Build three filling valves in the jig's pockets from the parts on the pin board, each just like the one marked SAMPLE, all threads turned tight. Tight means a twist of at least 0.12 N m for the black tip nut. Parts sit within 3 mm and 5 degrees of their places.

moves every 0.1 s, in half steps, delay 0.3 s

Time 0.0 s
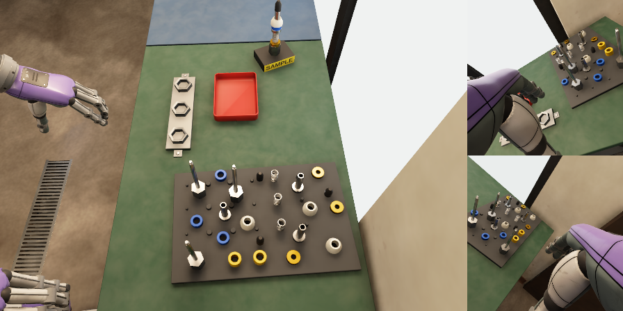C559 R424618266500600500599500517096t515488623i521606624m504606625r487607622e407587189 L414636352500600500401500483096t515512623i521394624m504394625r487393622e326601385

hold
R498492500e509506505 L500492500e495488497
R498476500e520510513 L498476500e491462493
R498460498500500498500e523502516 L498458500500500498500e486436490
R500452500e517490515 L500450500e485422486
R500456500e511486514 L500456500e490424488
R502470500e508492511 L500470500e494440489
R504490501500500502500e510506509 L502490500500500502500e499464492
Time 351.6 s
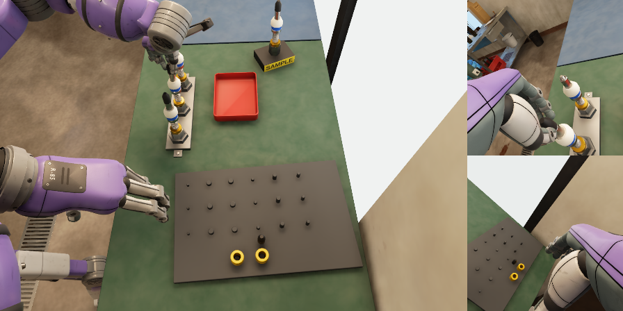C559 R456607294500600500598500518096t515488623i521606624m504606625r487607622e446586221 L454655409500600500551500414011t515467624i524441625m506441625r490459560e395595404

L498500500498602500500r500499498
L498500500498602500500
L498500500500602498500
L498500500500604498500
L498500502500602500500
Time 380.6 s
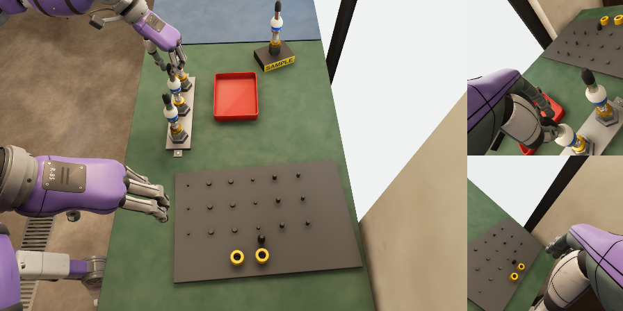C559 R456607294500600500598500518096t515488623i521606624m504606625r487607622e446586221 L453655409500600500405500531013t518466624i524438626m505439625r490457556e358610415

L500500500t498502500m501498500r500502507
Lm501500500r500501505
Lt499497500i500504500m501503500r500500504
Lt499495500i500506500m500505500
Li500506500m500505500
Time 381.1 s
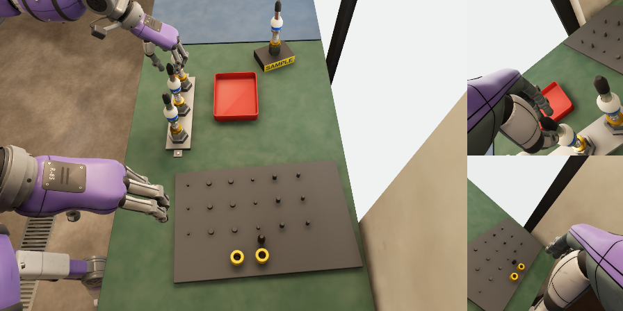C559 R456607294500600500598500518096t515488623i521606624m504606625r487607622e446586221 L453655409500600500400500508024t516472624i523434626m506433625r490460563e355611415

Lt500496500i500507499m500505500
Lt500496500i500502499m500505500
Lt500501500i500502499m500501500
Lt501490497i499506498m500504498r500500499
Lt502481493i498511497m499508496r500500497
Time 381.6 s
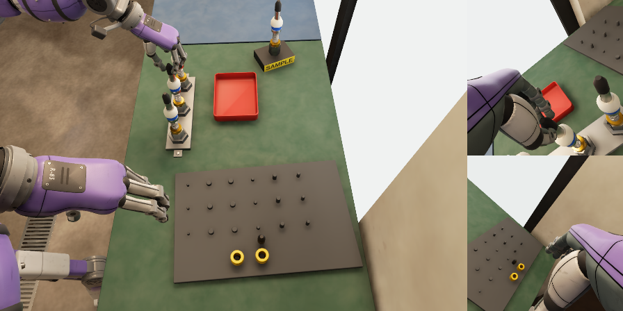C559 R456607294500600500598500518096t515488623i521606624m504606625r487607622e446586221 L453655409500600500400500509013t515468624i524440626m506439626r490460566e355611415

Lt502480492i498511496m499509495
L500500500500506500500t502480493m500510496r500500497
L502500500500514500500i498511496r500500497
L502500500500518500500m500509496
L500500500500518500500t501480492r500500497
L498500500500518500500
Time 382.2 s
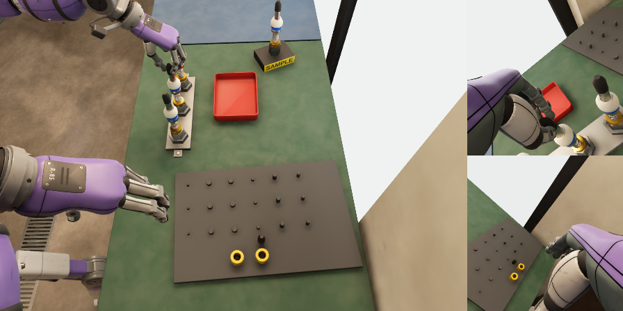C559 R456607294500600500598500518096t515488623i521606624m504606625r487607622e446586221 L453655409500600500401500512009t516465624i524442625m506441625r490460563e355611415

L500500500500518500500t500481493r500499497
L500500500500516500500
L500500500500516500500
L500500500500514500500t499479491i497513495m500509496r500499498
L500500500500514500500t499476490i497515494m500510495
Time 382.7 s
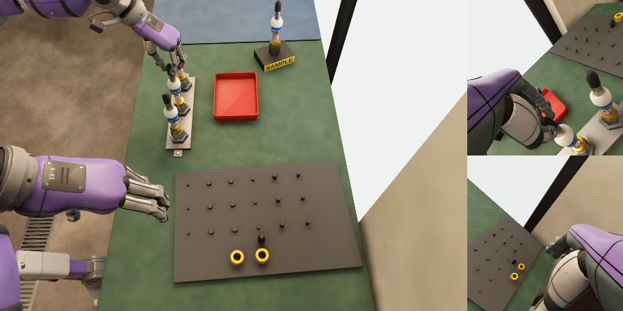C559 R456607294500600500598500518096t515488623i521606624m504606625r487607622e446586221 L453655409500600500404500528009t517465624i524441625m506442625r490459558e357610415

L500500500500514500500t499473488i497516493m500511494r500499499
L500500498500514500500i497516494r500499499
L500500498500512500500m499511495
L498500500500510502500
L498500500500510502500
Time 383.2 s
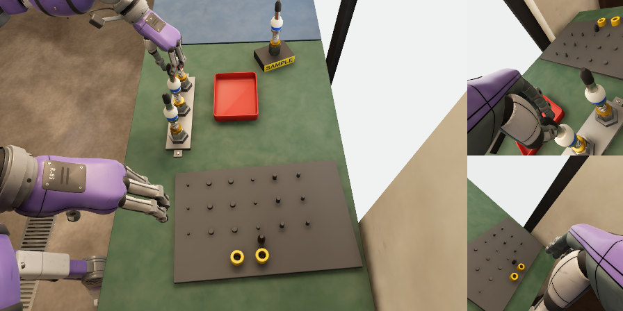C559 R456607294500600500598500518096t515488623i521606624m504606625r487607622e446586221 L453655409501600500408500540008t518465624i524441625m506442624r490458556e358610415

L500500500500512500500t497474489i498517493
L500500500500512500500
L500500500500510500500
L500500500500508500500
L500500500500508500500t495475489
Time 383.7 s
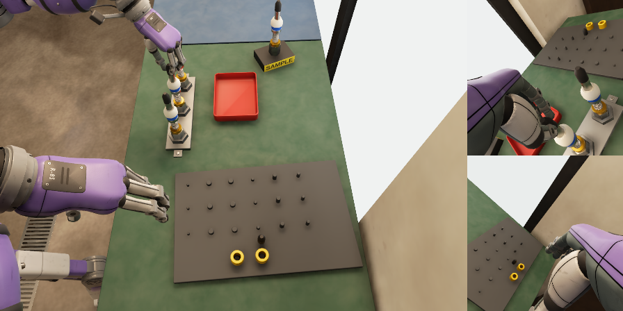C559 R456607294500600500598500518096t515488623i521606624m504606625r487607622e446586221 L453655409500600500413500549007t518464624i524441626m505443624r490457555e360610415

L500500500500508500500
L500500500500508500500
L500500500500506502500
L500500500500504502500
L500500498500504500500t493475489
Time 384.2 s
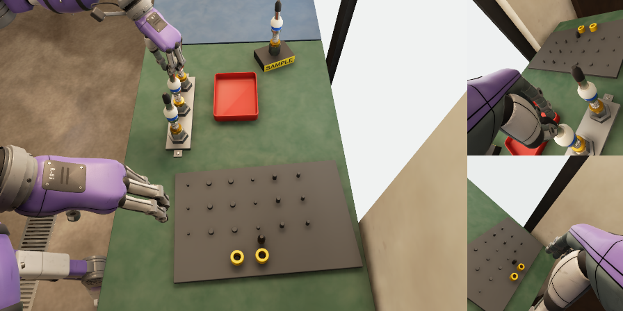C559 R456607294500600500598500518096t515488623i521606624m504606625r487607622e446586221 L453655409500600500416500555007t519464624i524441625m505443625r490457555e362610415

hold
hold
L500500500500494500500t495481492i497512496m501508496
L500500500500486500500t498493498i499504499m500503499
L500500500500466500500t500501500i500499500m500499500
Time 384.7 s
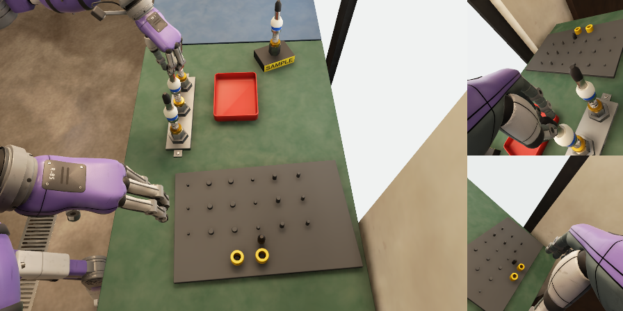C559 R456607295500600500598500518096t515488623i521606624m504606625r487607622e446586221 L453655409500600500418500557007t518464624i524442625m505443625r490457555e362610415

L500500500500448502500t500501500i500499500
L500500500500448500500t500501500i500498500m500498500
L500500500500460498500t500501500i500498500m500498500
L500500500500478498500t500505500i500494500m500495500r500501502
L500500500500492500500t498506500m501494500r500501505
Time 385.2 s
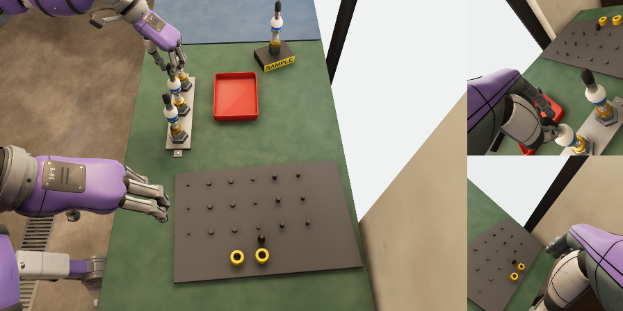C559 R456607294500600500598500518096t515488623i521606624m504606625r487607622e446586221 L453655409500600500405500532012t518467624i525439626m505441625r490457555e358610415

Li499497500m501496500r500503506
Lt498502500m501498500r500502506
Lt498496500i499505499m501503500r500501506
L500500498t499495500i500507499m501504500
Li500506500m500505500
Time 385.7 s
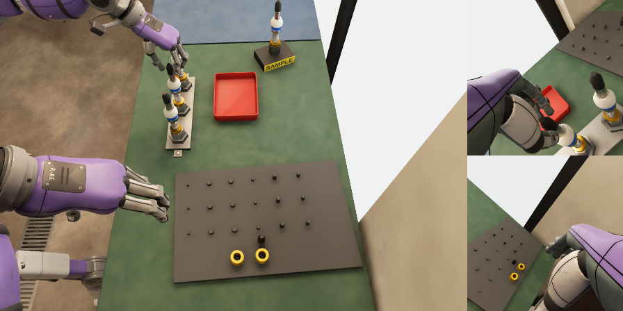C559 R456607294500600500598500518096t515488623i521606624m504606625r487607622e446586221 L453655409500600500402500519024t516472624i524434626m506434625r490460562e356611415

Lt500496500i500504500m500505500
Lt500496500i500505500m500505500
Lt500500499i500501500m500501500
Lt500495498i499503499m500502498r500500499
Lt501489496i499505498m500504497r500500497
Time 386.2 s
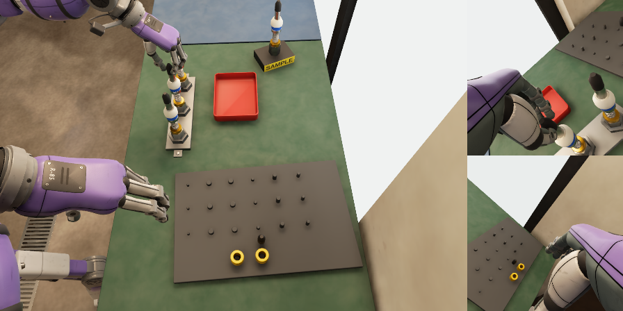C559 R456607294500600500598500518096t515488623i521606624m504606625r487607622e446586221 L453655409500600500402500519013t515468624i524441626m506439626r490460566e356611415

Lt501486496i499506498m500506497
L500500500500494500500i499506498r500500497
L500500500500488500500m499506498r500500497
L500500500500484500500
L500500500500482500500r500500497
L500500500500484500500
